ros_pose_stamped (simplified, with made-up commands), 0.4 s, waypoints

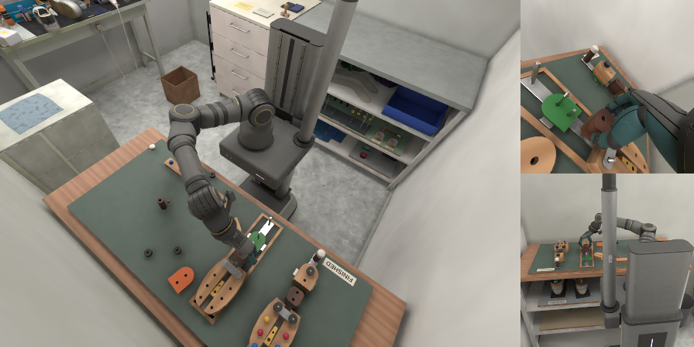R 461 260 83, 0 0 -100, 0 100 0, 33, tips 13 16 105, 18 61 105, 4 61 105. Base. Camera 630 386 773, -49 -30 -82, -59 80 7
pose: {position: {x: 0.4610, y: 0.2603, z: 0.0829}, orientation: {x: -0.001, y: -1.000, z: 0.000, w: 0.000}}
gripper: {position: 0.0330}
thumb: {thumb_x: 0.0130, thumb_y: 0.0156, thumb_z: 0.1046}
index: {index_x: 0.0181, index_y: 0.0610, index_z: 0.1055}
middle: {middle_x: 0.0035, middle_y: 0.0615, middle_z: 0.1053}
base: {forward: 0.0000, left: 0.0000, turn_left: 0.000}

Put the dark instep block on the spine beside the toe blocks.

pose: {position: {x: 0.4615, y: 0.2598, z: 0.0756}, orientation: {x: 0.004, y: -1.000, z: 0.001, w: 0.007}}
gripper: {position: 0.0183}
thumb: {thumb_x: 0.0139, thumb_y: 0.0272, thumb_z: 0.1026}
index: {index_x: 0.0177, index_y: 0.0538, index_z: 0.1041}
middle: {middle_x: 0.0036, middle_y: 0.0574, middle_z: 0.1042}
base: {forward: -0.0001, left: 0.0001, turn_left: 0.000}
